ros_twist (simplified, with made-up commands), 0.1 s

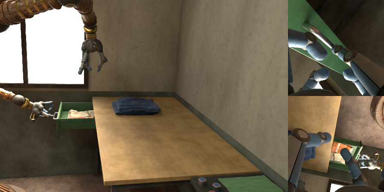R 563 -387 1199, 13 1 -99, -34 94 -4, 35, tips 0 -27 179, 144 0 160, 0 27 179, -145 0 159. L 607 191 724, 82 -18 -54, -53 12 -84, 14, tips 0 0 179, 34 0 133, 0 -34 132, -34 0 132. Base. Camera -447 -1671 1484, 73 63 -26, 67 -74 7

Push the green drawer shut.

right_twist: {linear: {x: 0.000, y: 0.000, z: 0.000}, angular: {x: 0.00, y: 0.00, z: 0.00}}
right_gripper: {position: 0.035}
right_thumb: {thumb_x: 0.000, thumb_y: 0.000, thumb_z: 0.000}
right_index: {index_x: 0.000, index_y: 0.000, index_z: 0.000}
right_middle: {middle_x: 0.000, middle_y: 0.000, middle_z: 0.000}
right_ring: {ring_x: 0.000, ring_y: 0.000, ring_z: 0.000}
left_twist: {linear: {x: 0.044, y: -0.028, z: -0.005}, angular: {x: 0.00, y: 0.00, z: 0.00}}
left_gripper: {position: 0.014}
left_thumb: {thumb_x: 0.000, thumb_y: 0.000, thumb_z: 0.000}
left_index: {index_x: 0.000, index_y: 0.000, index_z: 0.000}
left_middle: {middle_x: 0.000, middle_y: 0.000, middle_z: 0.000}
left_ring: {ring_x: 0.000, ring_y: 0.000, ring_z: 0.000}
cmd_vel: {linear: {x: 0.000, y: 0.000}, angular: {z: 0.00}}
